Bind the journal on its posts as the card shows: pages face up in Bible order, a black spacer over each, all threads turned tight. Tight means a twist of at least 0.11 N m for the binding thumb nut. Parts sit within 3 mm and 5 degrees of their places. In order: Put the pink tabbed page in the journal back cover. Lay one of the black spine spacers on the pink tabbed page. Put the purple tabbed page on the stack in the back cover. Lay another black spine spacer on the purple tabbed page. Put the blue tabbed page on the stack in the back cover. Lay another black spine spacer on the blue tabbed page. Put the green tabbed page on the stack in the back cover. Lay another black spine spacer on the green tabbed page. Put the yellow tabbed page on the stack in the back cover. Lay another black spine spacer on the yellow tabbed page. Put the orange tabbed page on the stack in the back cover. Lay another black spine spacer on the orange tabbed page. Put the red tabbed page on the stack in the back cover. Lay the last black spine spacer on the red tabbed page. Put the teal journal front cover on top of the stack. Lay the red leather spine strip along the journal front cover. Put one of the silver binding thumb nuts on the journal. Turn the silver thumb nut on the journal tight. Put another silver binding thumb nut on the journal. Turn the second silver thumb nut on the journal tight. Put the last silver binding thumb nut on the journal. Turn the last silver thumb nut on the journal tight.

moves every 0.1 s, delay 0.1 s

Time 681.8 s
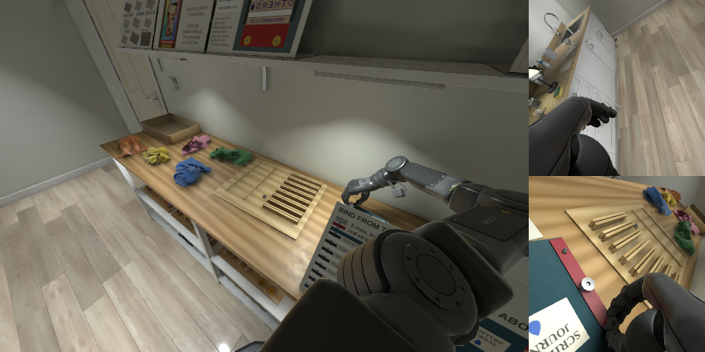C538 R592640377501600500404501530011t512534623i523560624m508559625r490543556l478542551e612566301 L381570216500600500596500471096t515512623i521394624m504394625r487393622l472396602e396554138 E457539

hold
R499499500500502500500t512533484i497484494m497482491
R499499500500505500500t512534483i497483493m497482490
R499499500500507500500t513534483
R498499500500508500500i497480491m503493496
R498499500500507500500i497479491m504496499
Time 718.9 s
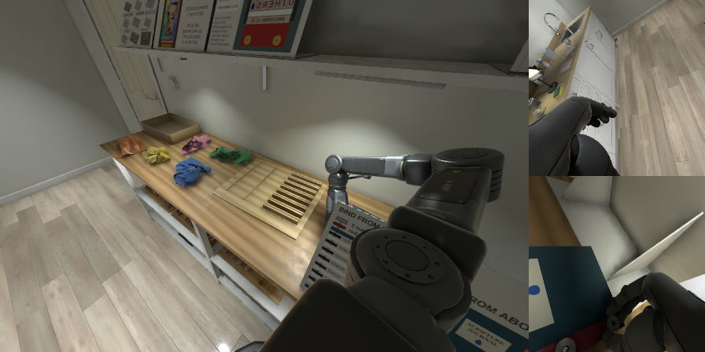C538 R568639352500600500485500401016t514531624i524562625m506562625r490540566l479539559e602556320 L381569216500600500596500471096t515512623i521394624m504394625r487393622l472396602e397554137 E457539

R500499500500560500500t503512497m499495498r500500497
R500499499500561500500r500500497l501501497e523498459
R500499499500561500500i499494498
R499499499500555501500m500495498r500500497
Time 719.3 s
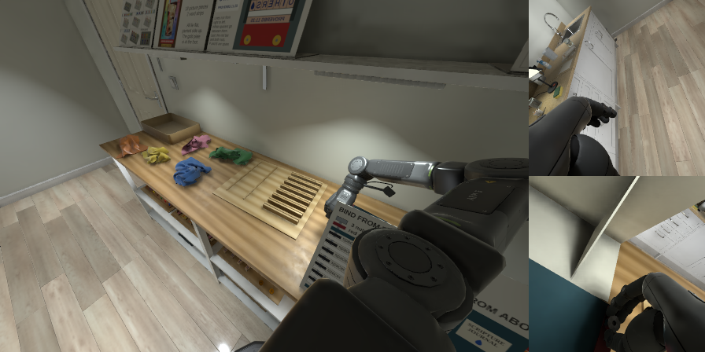C538 R568639352501600500419501441013t514533624i524562625m506562625r490540562l479539556e610555308 L381569216500600500596500471096t515512623i521394624m504394625r487393622l472396602e396554137 E457539

R499498499500544501500r500500497l500500498
R499498499501530500500t501505498i499497499m500498499r500500499l500500499
R499499499501516500500t500501500i500500501m499500500r500500501l500500501
R499499500500499500500t500499500i500501500m500501500
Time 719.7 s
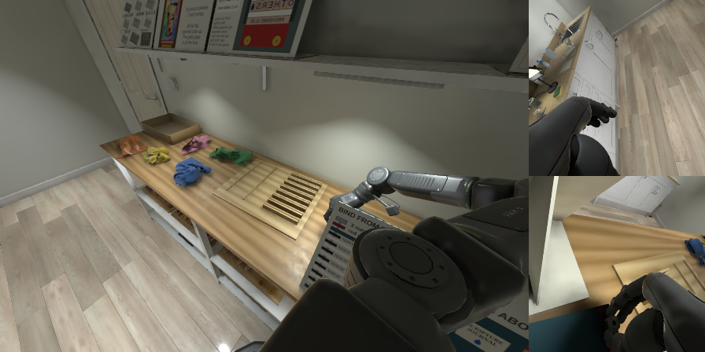C538 R568639352500600500400500500014t514533624i524562625m506562625r490540559l479540553e615553294 L381569216500600500596500471096t515512623i521394624m504394625r487393622l472396602e396554138 E457539

R499499500500481500500t500498500i500502500m500501500
R499499501500467500500t501498500m500502500
R499500501500459500500t501497500i500503500m500503500
R499500502500456500500
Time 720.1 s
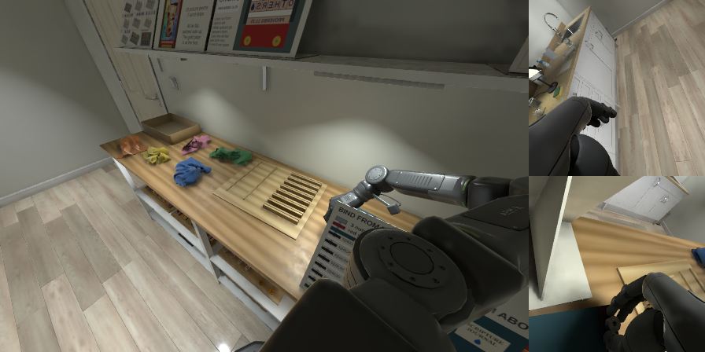C538 R568639352500600500402500481018t514531624i524564625m506564625r490540561l479540555e614554298 L381570216500600500596500471096t515512623i521394624m504394625r487393622l472396602e396554138 E457539

R498499501500455500500t500498500r500500501
R498499501500454499500t500498500i500501500r500500502l500500502
R498499501500454499500l500499504
R498499501499455499500t501499500m501501500r500500502
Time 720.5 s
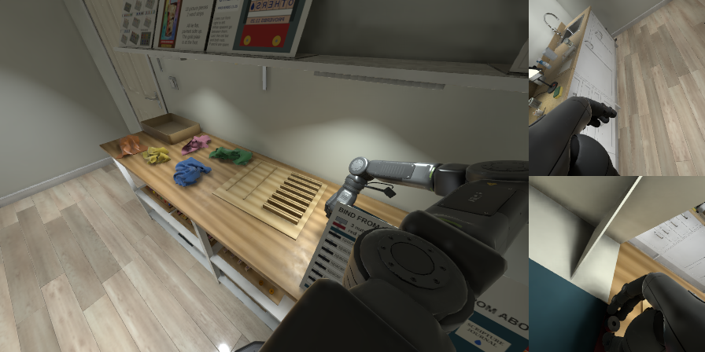C538 R568639352499600501432500427023t514528624i524566625m506566625r490540562l479540555e608556311 L381569216500600500596500471096t515512623i521394624m504394625r487393622l472396602e396554137 E457539

R498499501499455499500r500500502
R498500500500458499500t501504500i500495500m501496500r500500503l500500502
R498500500500462500500
R499499500500473500500i500494500
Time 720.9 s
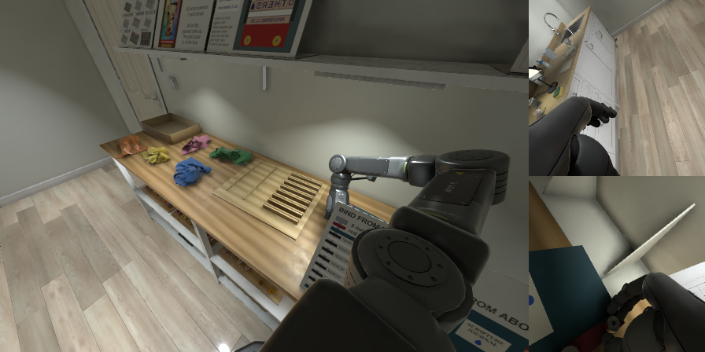C538 R568639352500600500494500400020t515529624i524564626m507565625r490540565l479539559e601556322 L381569216500600500596500471096t515512623i521394624m504394625r487393622l472396602e397554137 E457539

R499499500500486499500t500503500i500495500m500496500
Rt500503500i500499499m500496500
Rt500503499i499498499m500499500l500500499
Rt500508497i499496498m499498498r500501498l501500497
